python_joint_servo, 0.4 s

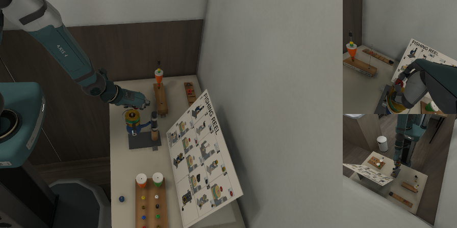R joints -17 21 141 -22 26, 467 157 201, 1 28 -96, 100 -6 0, 8, tips 18 32 106, 18 64 108, 7 45 63. Torso joints 737. Base. Camera 529 -512 973, 7 63 -77, 100 -7 4
arm.servo_j([-0.302, 0.375, 2.454, -0.382, 0.454])
arm.gripper.move(0.008)
arm.move_thumb(0.018, 0.032, 0.106)
arm.move_index(0.018, 0.064, 0.108)
arm.move_middle(0.007, 0.045, 0.063)
torso.move(0.737)
base.move(0.000, 0.000, 0.000)

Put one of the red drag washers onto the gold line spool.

arm.servo_j([-0.273, 0.356, 2.516, -0.412, 0.449])
arm.gripper.move(0.000)
arm.move_thumb(0.018, 0.036, 0.104)
arm.move_index(0.018, 0.061, 0.107)
base.move(0.000, 0.000, -0.001)
